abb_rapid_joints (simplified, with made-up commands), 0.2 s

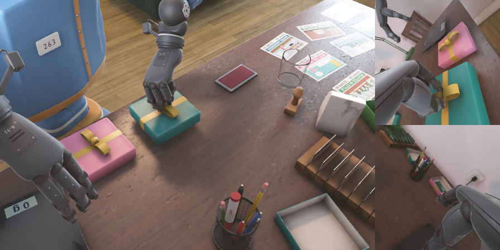R joints 51 68 -16 132 -116 95 -136, 484 -340 177, 0 0 -100, 100 0 0, 96, tips 17 -13 122, 29 106 124, 6 107 125, -18 107 121. L joints 99 33 -96 119 68 -45 2, 471 -5 70, 26 -3 -97, -5 100 -5, 3, tips 16 -33 124, 25 -59 125, 6 -45 64, -14 -43 56. Torso joints 226. Camera 789 -488 617, -31 60 -73, 87 49 3
T_ROB_R: MoveAbsJ [50.7,67.8,-16.3,132.0,-115.7,94.8,-135.6], v10, fine, tool0;
T_ROB_R: g_MoveTo 96.0;
T_ROB_R: Set_thumb [16.8,-12.7,121.9];
T_ROB_R: Set_index [29.1,105.9,123.5];
T_ROB_R: Set_middle [5.6,107.0,124.6];
T_ROB_R: Set_ring [-18.0,106.8,121.1];
T_ROB_L: MoveAbsJ [98.7,33.0,-96.0,119.0,68.0,-44.9,1.7], v10, fine, tool0;
T_ROB_L: g_MoveTo 2.5;
T_ROB_L: Set_thumb [15.6,-33.0,123.6];
T_ROB_L: Set_index [24.6,-59.0,124.8];
T_ROB_L: Set_middle [5.6,-45.1,63.6];
T_ROB_L: Set_ring [-13.6,-42.7,56.2];
Set_torso [225.7];

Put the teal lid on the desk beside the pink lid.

T_ROB_R: MoveAbsJ [50.5,67.8,-16.3,132.0,-115.8,94.7,-135.5], v10, fine, tool0;
T_ROB_L: MoveAbsJ [97.1,31.5,-96.1,122.0,62.5,-46.6,7.7], v150, fine, tool0;
T_ROB_L: g_MoveTo 0.4;
T_ROB_L: Set_thumb [18.1,-45.6,119.2];
T_ROB_L: Set_index [23.6,-46.1,120.0];
T_ROB_L: Set_middle [5.6,-45.2,63.7];
T_ROB_L: Set_ring [-13.4,-42.4,56.2];
Set_torso [226.5];
